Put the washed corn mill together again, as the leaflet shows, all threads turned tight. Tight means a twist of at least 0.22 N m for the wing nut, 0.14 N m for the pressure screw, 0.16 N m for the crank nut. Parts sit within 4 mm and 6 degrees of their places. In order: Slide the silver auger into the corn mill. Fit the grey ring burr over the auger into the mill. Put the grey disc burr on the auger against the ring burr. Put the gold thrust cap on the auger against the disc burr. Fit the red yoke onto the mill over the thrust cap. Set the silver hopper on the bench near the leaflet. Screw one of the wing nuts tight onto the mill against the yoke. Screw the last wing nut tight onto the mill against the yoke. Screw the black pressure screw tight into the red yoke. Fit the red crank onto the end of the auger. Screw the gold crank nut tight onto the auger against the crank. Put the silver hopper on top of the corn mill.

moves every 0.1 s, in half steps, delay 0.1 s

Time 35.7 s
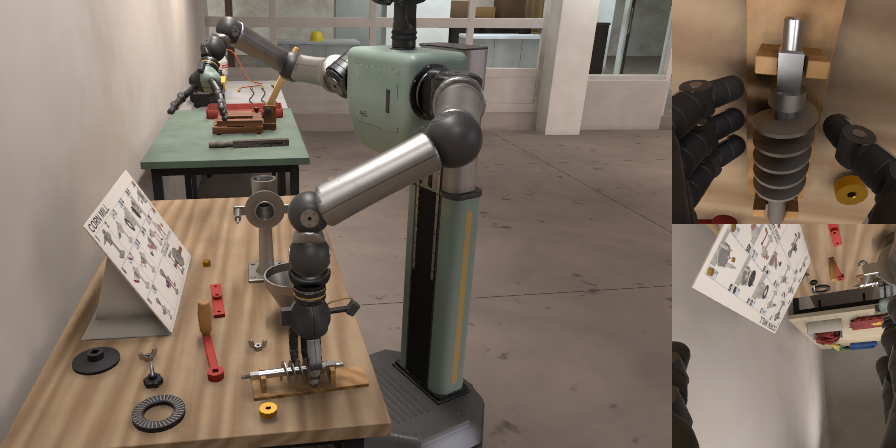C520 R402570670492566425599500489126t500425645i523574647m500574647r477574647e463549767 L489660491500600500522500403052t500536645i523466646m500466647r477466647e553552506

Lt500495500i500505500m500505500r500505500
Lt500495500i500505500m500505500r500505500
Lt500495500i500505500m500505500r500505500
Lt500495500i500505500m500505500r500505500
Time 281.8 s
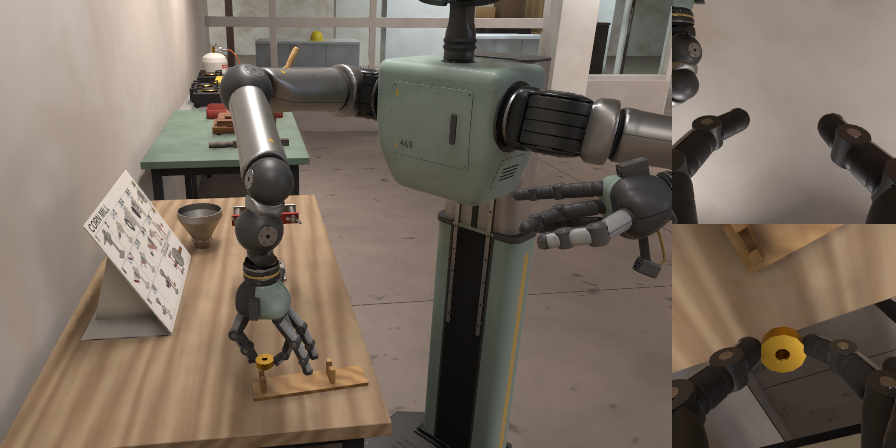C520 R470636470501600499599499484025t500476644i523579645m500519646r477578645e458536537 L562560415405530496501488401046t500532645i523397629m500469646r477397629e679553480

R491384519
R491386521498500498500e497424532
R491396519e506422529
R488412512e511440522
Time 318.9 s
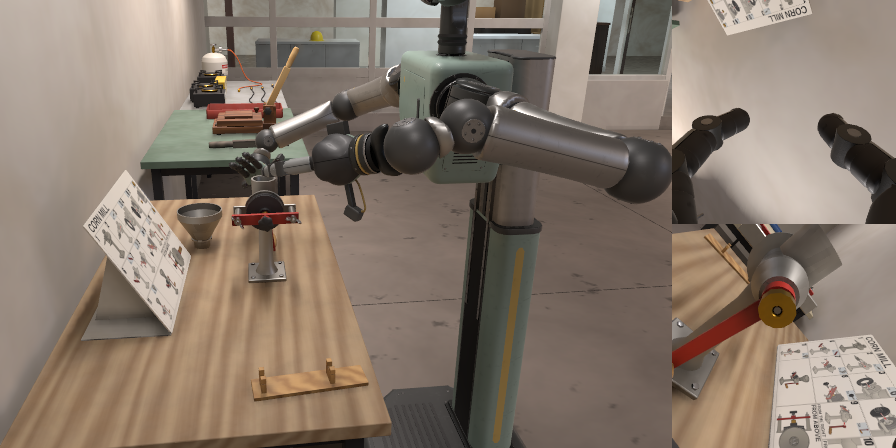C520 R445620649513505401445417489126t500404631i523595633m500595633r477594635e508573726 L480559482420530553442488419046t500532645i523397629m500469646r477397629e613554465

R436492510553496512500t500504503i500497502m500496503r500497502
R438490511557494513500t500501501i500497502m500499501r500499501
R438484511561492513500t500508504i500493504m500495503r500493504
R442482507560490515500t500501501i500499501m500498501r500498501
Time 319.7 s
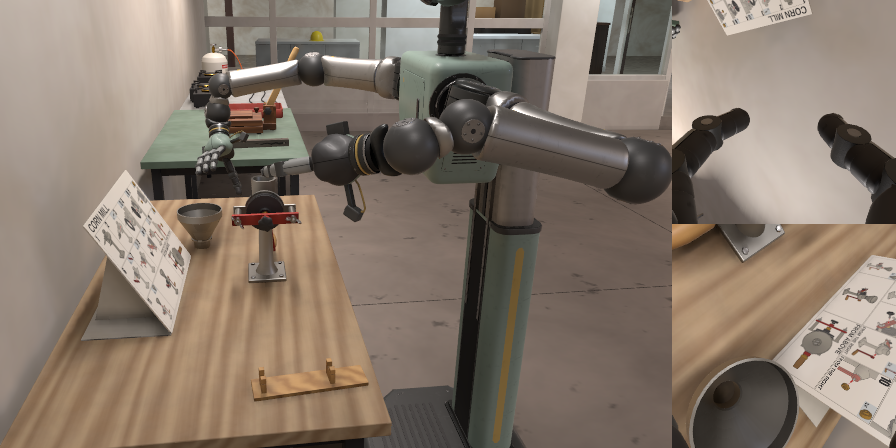C520 R419617654515576437464445425126t500414638i523585639m500587638r477586638e482542707 L480560482420530553442488419046t500532645i523397629m500469646r477397629e613554465

R446486510558488519500t500494497i500504498m500502499e460444407
R448496512554488518500
R449510514550488518500
R464530511540492514500
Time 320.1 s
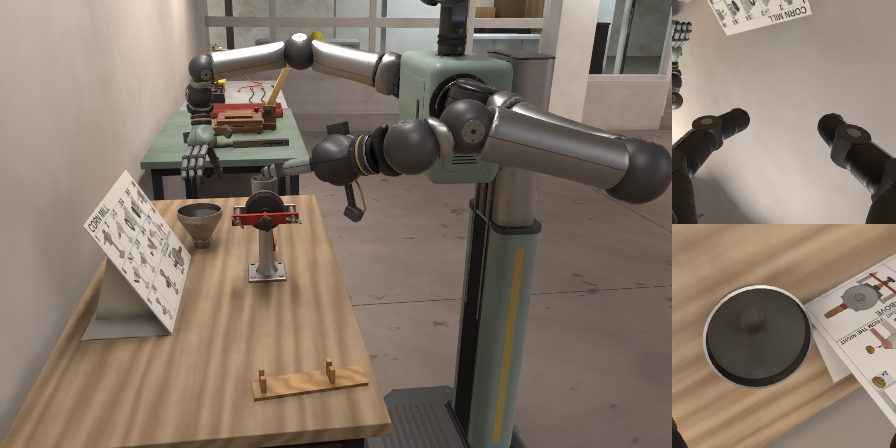C520 R406615658507597476477478405126t500411636i523588638m500588638r477588638e474530689 L480560481420530553442488419046t500532645i523397629m500469646r477397629e613554465

R483550505529494511500
R496554501517496507500
R502544502508498503500
R502528500
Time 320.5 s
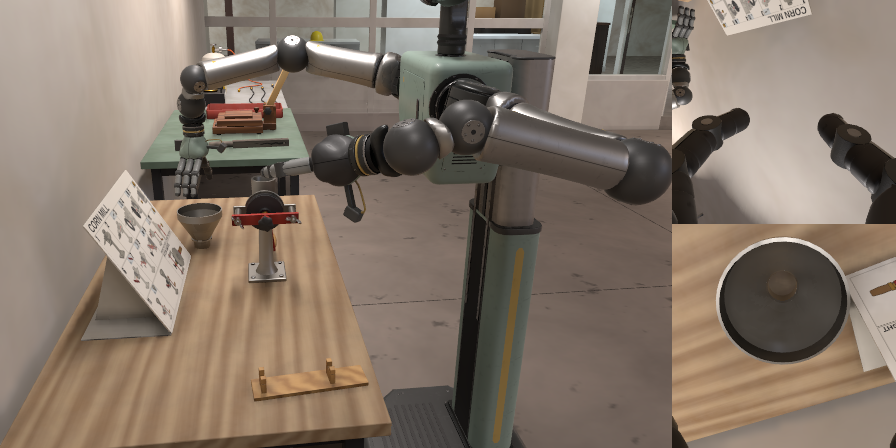C520 R401624660500600499483499401126t500410636i523588638m500588638r477588638e470532679 L480560481421530553442488419046t500532645i523397629m500469646r477397629e613554465

hold
hold
R504498501
hold
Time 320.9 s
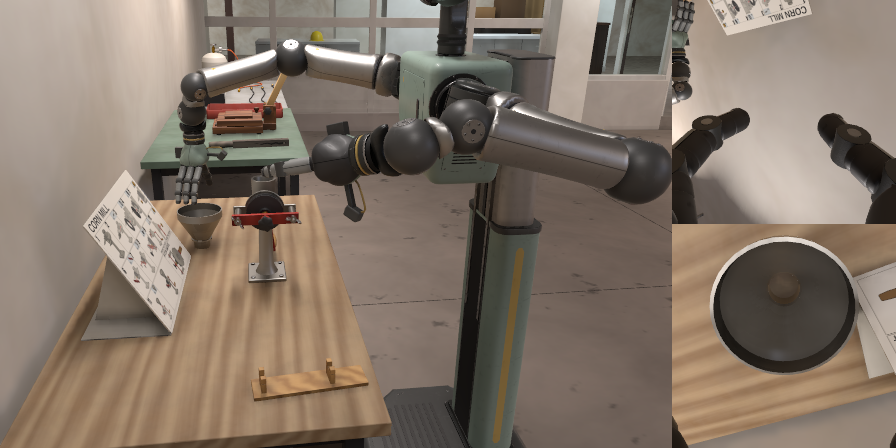C520 R401627660500600500483500401126t500410636i523588638m500588638r477588638e470534679 L480560481420530553442488419046t500532645i523397629m500469646r477397629e613554465

hold
hold
hold
R502500502
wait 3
R504508503t500504503i500496503m500497503r500498502
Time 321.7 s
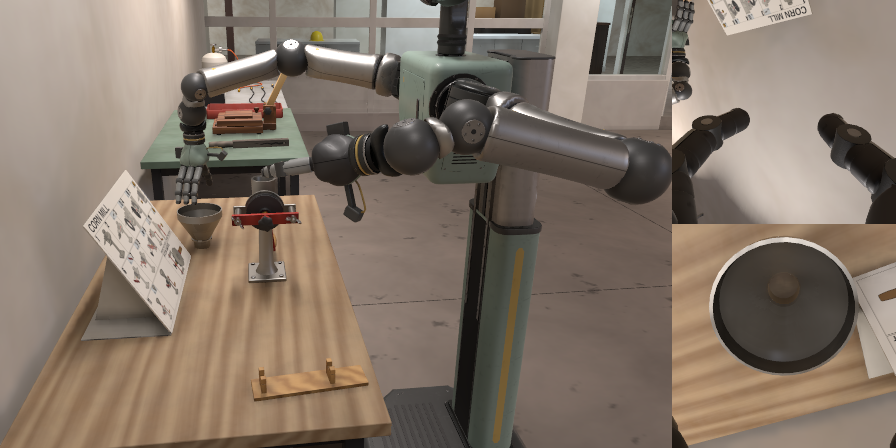C520 R401627660500600500483500401126t500410636i523588638m500588638r477588638e470534679 L480560481420530553442488419046t500532645i523397629m500469646r477397629e613554465

R502522502t500505504i500495504m500495504r500496503
R502536502t500506504i500495504m500494504
R502546502t500502501i500499500m500497501r500499500
R502546502t500503501i500498501m500498501r500497502
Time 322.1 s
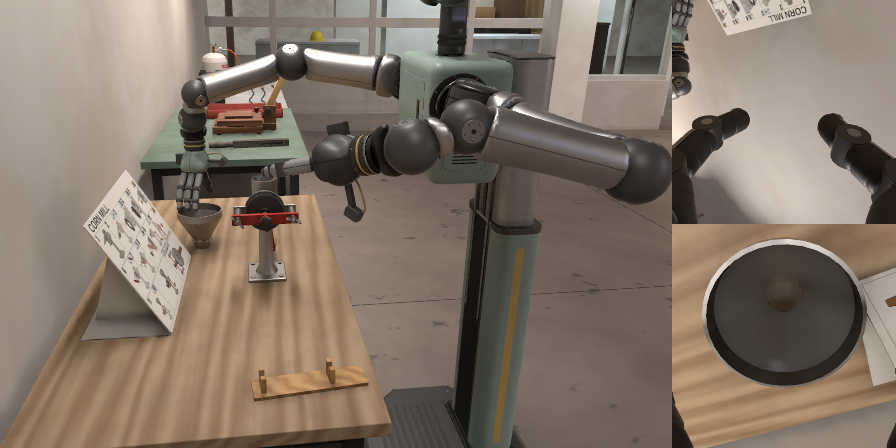C520 R401633660500600500483500401126t500415639i523584641m500583641r477584640e469537679 L480560481420530553442488419046t500532645i523397629m500469646r477397629e613554465

R502538502
R502522502t500501501
R504512503
hold
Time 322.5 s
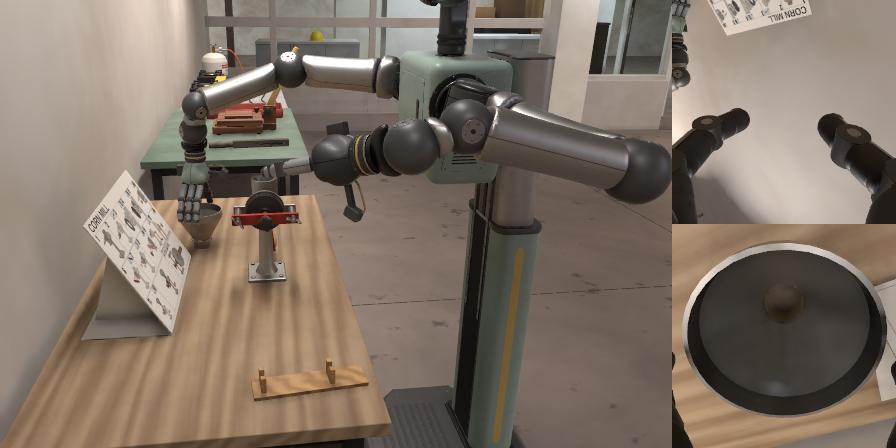C520 R401640660500600500483500401126t500416640i523583642m500582642r477582642e469542678 L480560481421530553442488419046t500532645i523397629m500469646r477397629e613554465

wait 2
R502500502
Rt500502501i500498501m500498501r500499501
Rt500506503i500495503m500494503r500496503
R502500502i500495503r500495503
Ri500495503m500495503r500494503
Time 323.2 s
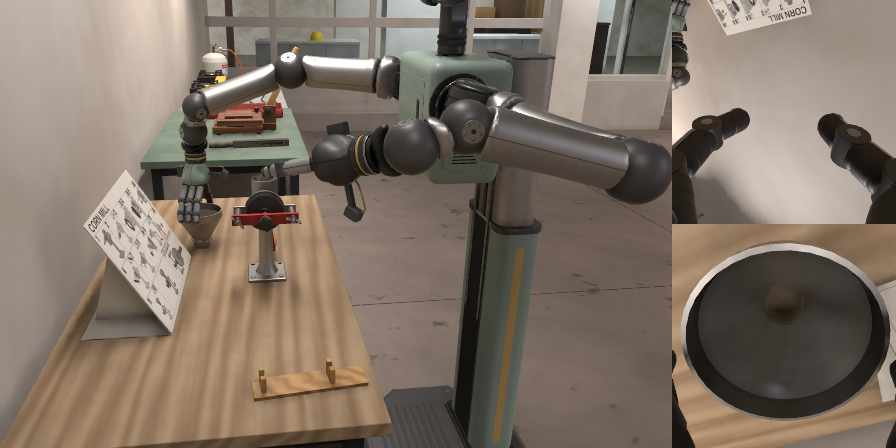C520 R401641660500600500483500401126t500418641i523581643m500581643r477581643e469542678 L480560481420530553442488419046t500532645i523397629m500469646r477397629e613554465

Rt500503502i500495503m500496502r500494503
Ri500495502m500497502r500495502
Rt500502501i500495501m500496501r500496501
Rt500504502i500495501m500496501r500496501
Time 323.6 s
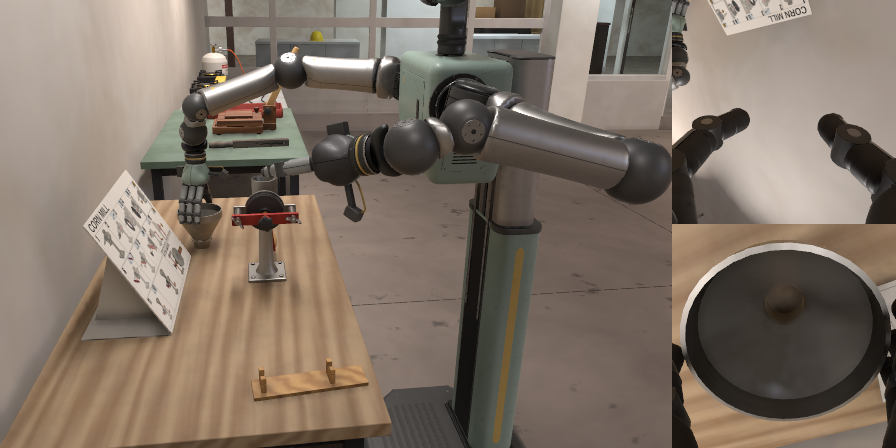C520 R401641660500600500483500401126t500422643i523575646m500575646r477575646e469542678 L480560481420530553442488419046t500532645i523397629m500469646r477397629e613554465

Rt500504501i500495500m500495500r500495500
Rt500504501i500495500m500500501r500495500
Ri500496500r500496500
Rt500498500i500496500r500501500
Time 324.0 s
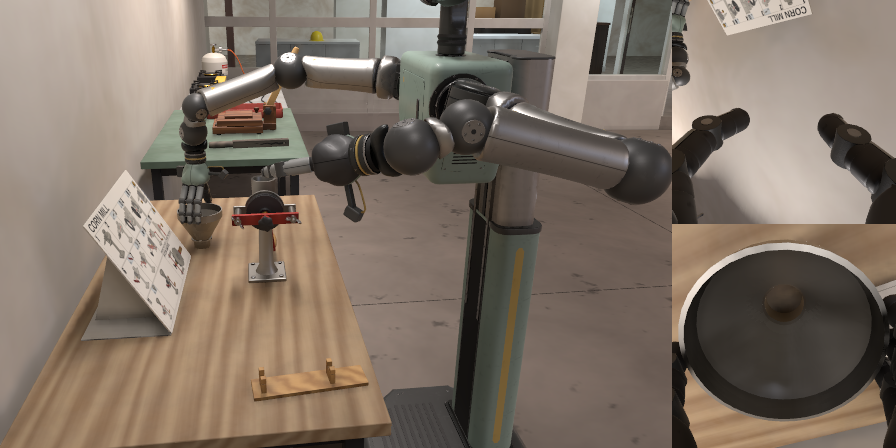C520 R401641660500600500483500401126t500426645i523568647m500573646r477568647e469542678 L480560481420530553442488419046t500532645i523397629m500469646r477397629e613554465

Rt500507502i500497501m500494501r500496501
Rt500523506i500490503m500486503r500488503
Rt500540506i500483503m500480504r500480503
Rt500542505i500479503m500479504r500478503
Rt500541504i500478503m500478504r500477503
Rm500477505
hold
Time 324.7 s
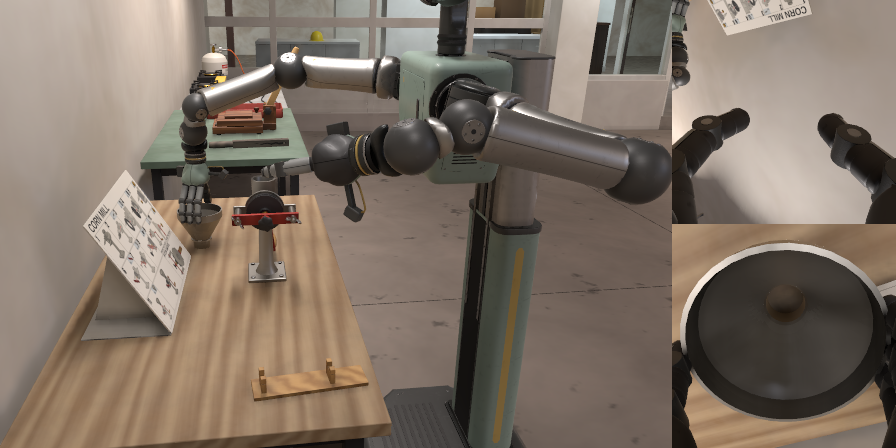C520 R401641660500600500483500401124t500430646i523566647m500571646r477567647e469542678 L480560481420530553442488419046t500532645i523397629m500469646r477397629e613554465

Rt500539504
hold
R502496502
R502484502
R502468500
R504452501
R506442499
